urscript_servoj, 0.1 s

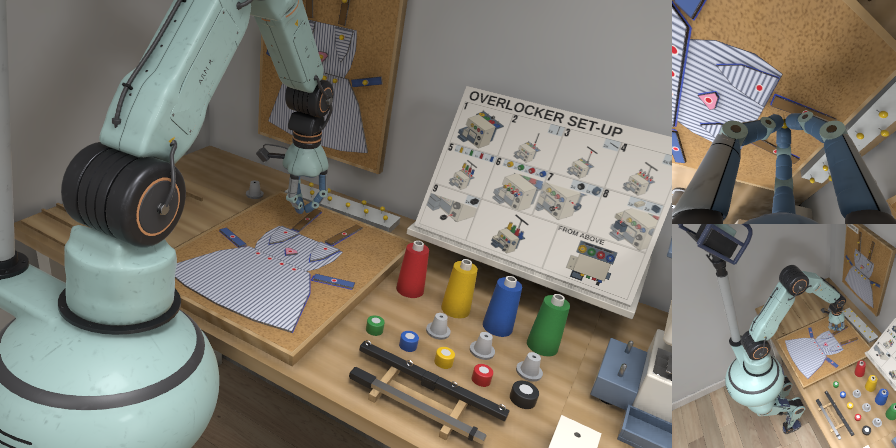R joints -2 27 108 0 34 3, 466 19 56, 4 1 -100, 100 -3 4, 5, tips 0 -10 146, 10 6 146, -9 5 146. Torso joints 262. Base. Camera -525 -574 668, 78 40 -49, 50 -86 9
servoj([-0.0348, 0.4795, 1.8835, 0.0067, 0.5876, 0.0600])
rq_move(247)
set_thumb([0.000, -0.010, 0.146])
set_index([0.010, 0.006, 0.146])
set_middle([-0.009, 0.005, 0.146])
set_torso([0.262])
set_base([0.000, 0.000, 0.0000])

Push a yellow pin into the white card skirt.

servoj([-0.0425, 0.3878, 2.0738, 0.0128, 0.4970, 0.0621])
rq_move(255)
set_thumb([0.000, -0.003, 0.142])
set_index([0.000, 0.000, 0.140])
set_middle([0.002, -0.001, 0.140])
